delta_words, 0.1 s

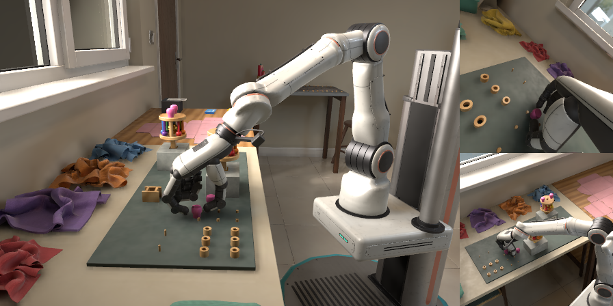R -75 393 766, 0 100 1, -97 0 -22, 18, tips 24 39 155, 24 94 157, 8 62 105, -14 57 94, -30 55 85. Base. Camera 410, 0 30 95, 100 -1 0

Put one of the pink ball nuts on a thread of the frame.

R right 0 close 8t500506500i500495500m500500500r500500500l501500499 B500500500
